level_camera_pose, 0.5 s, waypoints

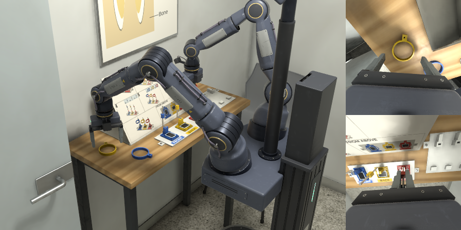R 82 892 1745, 0 100 0, 63 0 78, 11. L -265 957 1458, 0 100 0, 95 0 30, 100. Base. Camera 1868, 0 50 87, 100 0 0
R521723686500600500563500578011 L434739615500600500595500530100 B500500500

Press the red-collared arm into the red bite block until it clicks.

R520726686500600500564501577000
